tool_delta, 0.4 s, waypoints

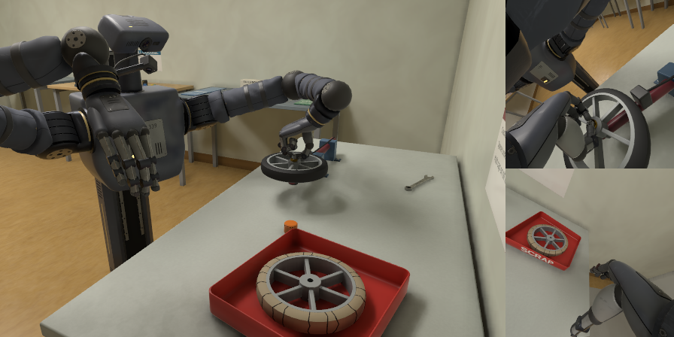R -195 212 547, 0 100 0, 67 0 -75, 96, tips 15 -12 123, 21 106 124, 4 106 125, -13 107 122, -28 104 102. L 115 320 945, -5 100 3, 86 5 -51, 3, tips 18 -33 107, 18 -57 108, 7 -45 62, -10 -43 56, -22 -42 51. Base. Camera 434, 0 35 94, 100 0 0

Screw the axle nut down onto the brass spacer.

R500500500t500500500i500500500r500500500l500500500 L500500500500500500507t500505501i500496500m500500500r500501500l501500500 B500500500
